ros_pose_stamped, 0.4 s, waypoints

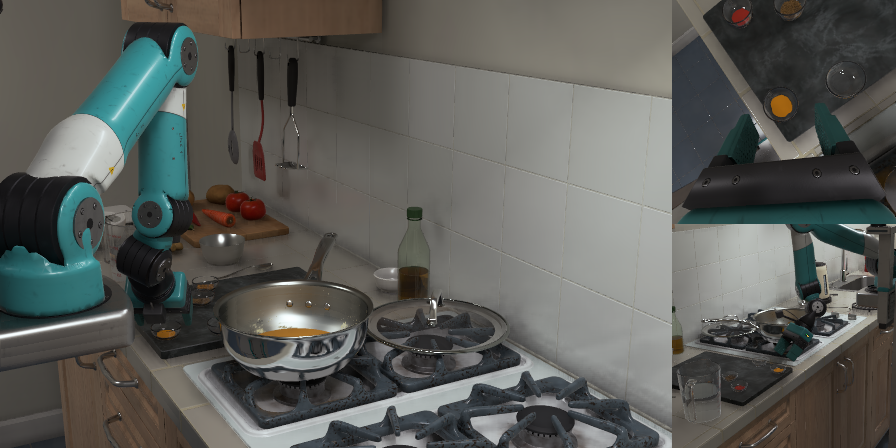R 460 223 986, 31 61 -73, 89 -46 0, 70. Camera 50 -1194 1552, 45 85 -27, 89 -47 -1
pose: {position: {x: 0.4603, y: 0.2233, z: 0.9861}, orientation: {x: -0.796, y: -0.482, z: -0.313, w: 0.191}}
gripper: {position: 0.0700}

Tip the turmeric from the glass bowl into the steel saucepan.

pose: {position: {x: 0.4602, y: 0.2248, z: 0.9822}, orientation: {x: -0.797, y: -0.482, z: -0.312, w: 0.190}}
